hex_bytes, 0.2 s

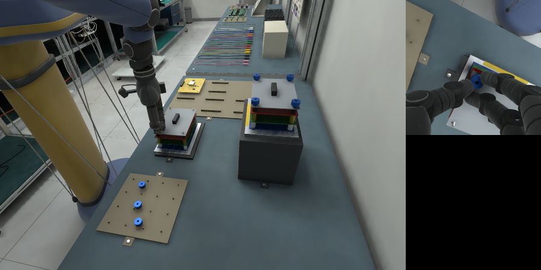R -183 432 602, 0 100 0, -17 0 98, 0, tips 0 -11 175, 15 19 178, -15 -2 174. Base. Camera 538, -4 62 78, 100 7 0

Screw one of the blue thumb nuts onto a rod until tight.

8167F37FF8057F9A14FFF800800800800800800800800800800800800
